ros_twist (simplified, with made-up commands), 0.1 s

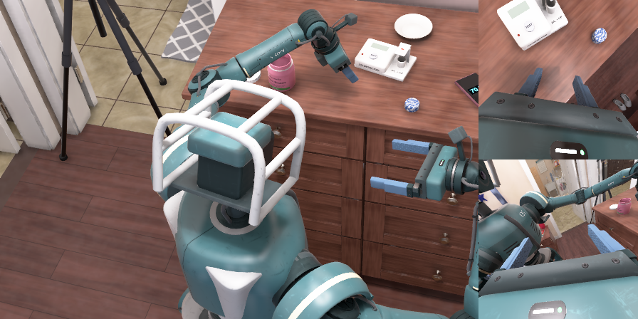R 342 -61 337, -47 87 -18, 88 44 -16, 110. L 614 372 102, 43 -15 -89, -35 -94 -1, 61. Camera -298 -680 1458, 29 56 -77, 81 -57 -12

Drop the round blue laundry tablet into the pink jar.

right_twist: {linear: {x: 0.000, y: 0.000, z: 0.000}, angular: {x: 0.00, y: 0.00, z: 0.00}}
right_gripper: {position: 0.110}
left_twist: {linear: {x: 0.132, y: -0.187, z: -0.042}, angular: {x: -0.22, y: -0.57, z: 0.04}}
left_gripper: {position: 0.061}
